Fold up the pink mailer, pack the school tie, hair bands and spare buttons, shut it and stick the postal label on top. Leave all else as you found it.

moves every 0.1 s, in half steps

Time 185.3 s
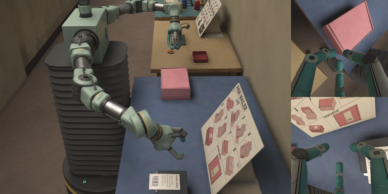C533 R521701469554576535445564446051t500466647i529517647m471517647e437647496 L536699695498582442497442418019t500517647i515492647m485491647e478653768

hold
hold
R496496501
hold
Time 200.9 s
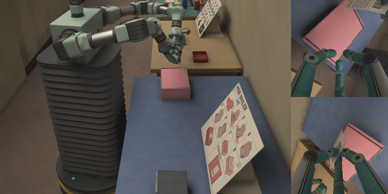C533 R533692633553585498415553503000t500487645i504499647m493500647e483621569 L533699676488582444483442420019t500517647i515492647m485491647e488653757

R496498496
hold
hold
hold
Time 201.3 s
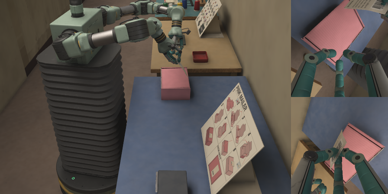C533 R533692633553585498415553503000t500487645i504499647m493500647e483621569 L533699676488582444483442420019t500517647i515492647m485491647e488653757

hold
R500508528 L511504491500494500500
R503522554500502500500 L525512486500488500500
R504542568 L537518480500482500500
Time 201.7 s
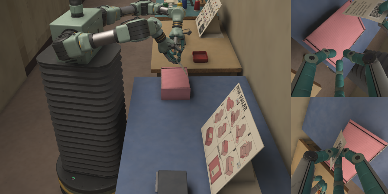C533 R533694638553585498415553503000t500487645i504499647m493500647e484623573 L536700675490582443486442420019t500517647i515492647m485491647e489654756

R503552559 L539520480500480500500
R499550538 L539518480501480499500
R492540517 L536518474501482499500
R480530503 L522516460501486499500
